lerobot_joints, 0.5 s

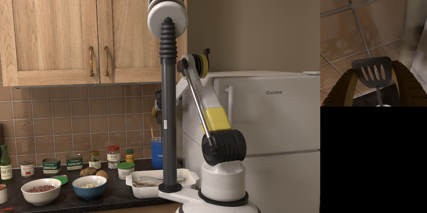R joints -52 43 118 -20 36 -153, 612 648 286, 66 50 -56, 59 -81 -3, 74. Torso joints 230. Camera -989 -427 625, 82 55 -15, 56 -83 -2
{"j1.pos": -51.6, "j2.pos": 42.8, "j3.pos": 117.8, "j4.pos": -20.3, "j5.pos": 36.5, "j6.pos": -152.9, "grip.pos": 67, "t1.pos": 229.8}

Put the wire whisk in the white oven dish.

{"j1.pos": -51.7, "j2.pos": 42.0, "j3.pos": 117.6, "j4.pos": -20.0, "j5.pos": 37.3, "j6.pos": -153.1, "grip.pos": 64, "t1.pos": 229.8}
